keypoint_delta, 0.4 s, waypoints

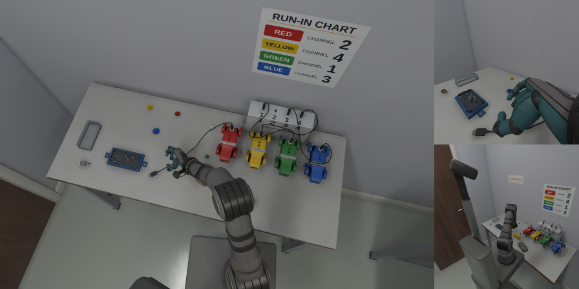R -199 1127 402, -73 68 -6, -12 -4 99, 17, tips 13 19 90, 14 60 92, 5 36 62. Base. Camera 1245, 0 92 38, 100 0 0

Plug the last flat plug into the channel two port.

R447586508531513461514516466t500500500i500499500m500500500
